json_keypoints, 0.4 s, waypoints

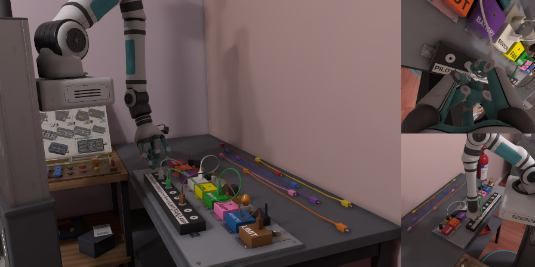R 347 19 88, 6 -40 -91, -59 -75 29, 21, tips 0 11 131, 20 -7 147, -13 -19 85, -12 17 147, 14 8 111. Base. Camera -225 -1129 445, 54 82 -19, 83 -56 -4
{"arm": {"points": [339.8, 67.8, 197.2, 359.0, 34.6, 81.7, 335.1, 4.0, 93.7], "thumb": [0.0, 11.1, 130.8], "index": [19.7, -6.7, 146.6], "middle": [-13.5, -18.5, 85.4], "ring": [-12.3, 17.0, 147.1], "little": [14.1, 7.9, 111.4]}, "base": [0.0, 0.0, 0.000]}

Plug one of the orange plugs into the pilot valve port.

{"arm": {"points": [352.1, 60.2, 274.3, 387.0, 34.1, 160.4, 359.0, 1.6, 167.6], "thumb": [0.0, 17.3, 123.5], "index": [20.1, -6.6, 146.5], "middle": [-12.6, -16.7, 92.7], "ring": [-12.4, 17.2, 147.1], "little": [19.5, 6.4, 102.5]}, "base": [-0.1, 0.0, 0.000]}
